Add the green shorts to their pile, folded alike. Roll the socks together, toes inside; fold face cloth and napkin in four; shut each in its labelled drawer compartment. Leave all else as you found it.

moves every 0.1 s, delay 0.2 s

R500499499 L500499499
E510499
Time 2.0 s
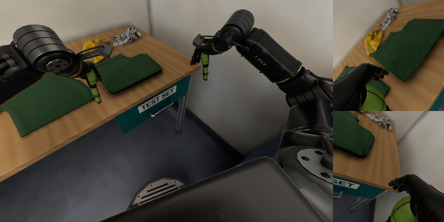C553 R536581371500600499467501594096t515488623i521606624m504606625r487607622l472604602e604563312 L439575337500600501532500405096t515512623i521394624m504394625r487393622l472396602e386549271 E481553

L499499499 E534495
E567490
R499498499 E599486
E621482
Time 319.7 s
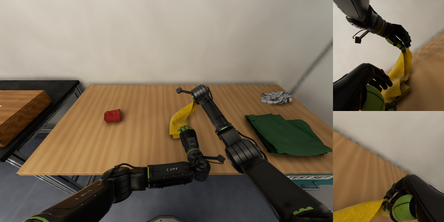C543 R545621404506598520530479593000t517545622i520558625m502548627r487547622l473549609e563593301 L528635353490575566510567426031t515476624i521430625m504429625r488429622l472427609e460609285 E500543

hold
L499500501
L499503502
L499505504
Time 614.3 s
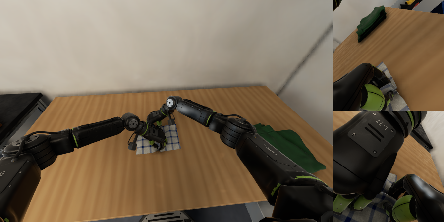C546 R483646359498600500400498496000t516544622i521558625m504558625r487554622l472556609e561585311 L490645333502600500400502496000t516454621i520440624m503439624r488443622l472441609e407581291 E494546

R501480499m500492497 L499480499501498500500
R502480499500499500500t502522489i498484494r500499500l501499500 L499481498
R502481500500499500500 L499481499500499501500i500515495
R502482500500499500500m500492497 L500482499
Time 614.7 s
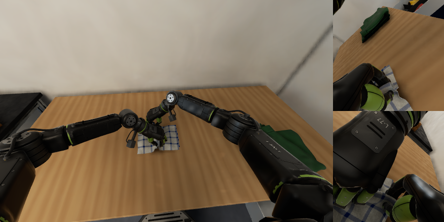C546 R484640359499600500400499493000t517543622i522558625m504558625r487554622l472555609e562582313 L490639332501600500400501493000t516454621i520440624m504439624r488443622l472441609e404577291 E494546

R502482499500499499500t502523489i498483494r500499500l500499500 L500481499499499500500t503480490
R502481499 L499481499r500501500
R501481499i499483493m501492496 L499482499m500507498
R501481499500499500500t503524488m501491496r500499500l500499500 L499482499i498515494l500501500e497488502
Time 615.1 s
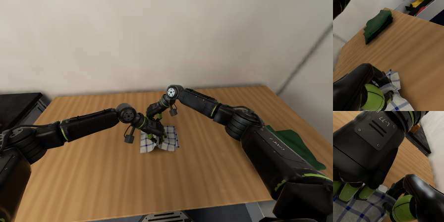C546 R484632359499600500400499492000t516543622i521558625m504557625r487553622l473554609e564578314 L489631332501600500400501492000t516455621i522441625m504439624r488443622l472441609e403574291 E494546

R501481499i499482493 L499482499500499500500t503479490
R502481499i498483493 L500481499r500501500
R502481499 L500481499i500516494
R501481499t503525488 L499481499m501507497
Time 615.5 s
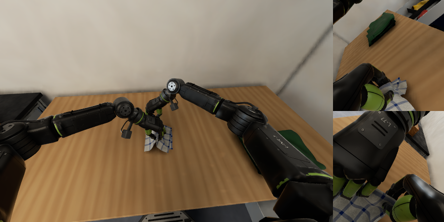C546 R485624359500600500400500491000t516543622i521557626m504556625r487552622l472553609e565575315 L488623332501600500400501491000t515454621i520441625m504440625r488444622l472442609e401569292 E494546

R501482499 L499482498t503479489
R501481499r500499500 L499482499500499501500l500501500
R502481499500499500500i499482492l500499500e501488503 L500482499m500508497
R502482499 L500482499
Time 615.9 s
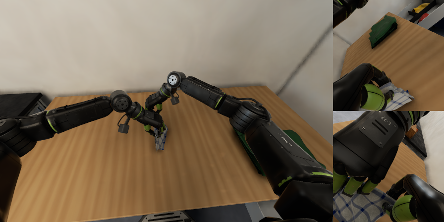C546 R485616359500600500400500491000t516543623i521558626m504557625r487552622l472553609e566571316 L488615332501600500400501491000t516454622i522440625m504439625r488445622l472442609e400566292 E494546

R502481499 L499481499
R501481498 L499481499
R501481499 L499482499
R501482499 L500482499
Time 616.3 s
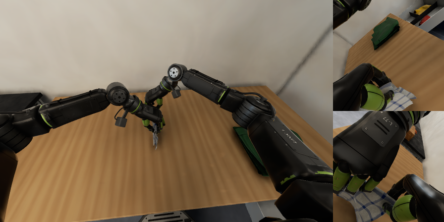C546 R486608359500600500400500490000t516543623i519558626m504557625r487551622l472552609e567567317 L487607332500600500400500490000t516454622i522440625m504440625r488445622l472443609e399562293 E494546

R501483499500499500500 L500483499500499500500
R502486499 L500485499
R501489499 L500490499
R501492499 L500493499
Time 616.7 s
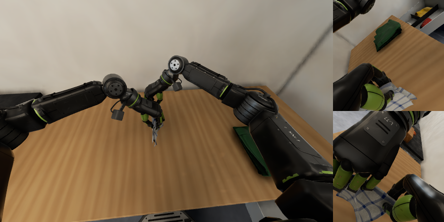C546 R486601359500600500401500489000t516543623i519558626m504557625r487551622l472552609e567563318 L487600332500600500401500489000t516454622i522440625m504440625r488445622l472443609e399558293 E494546

R500495498 L500495499
Le501497501
hold
hold
